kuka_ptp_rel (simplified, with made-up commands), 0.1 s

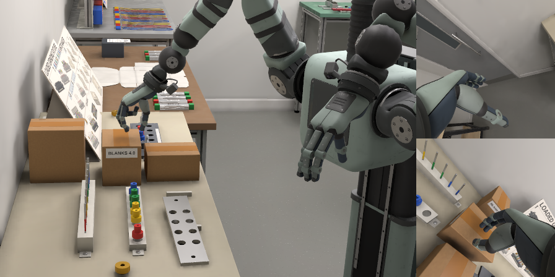R joints 151 -1 -45 128 -25 7 -3, 423 -412 144, -1 0 -100, 90 -43 -1, 26, tips 13 20 105, 20 59 106, 5 59 105, -9 34 55. L joints 166 55 44 99 80 -13 -43, 470 381 330, 0 0 -100, -97 -23 1, 81, tips 13 10 103, 18 -89 104, 3 -89 105, -11 -90 102. Torso joints 727. Base. Camera 1155 1148 718, -49 -80 -33, -86 51 4

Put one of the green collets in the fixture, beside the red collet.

R: PTP_REL {A1 -0.11, A2 -2.65, A3 2.80, A4 0.07, A5 0.51, A6 0.03, A7 2.17}
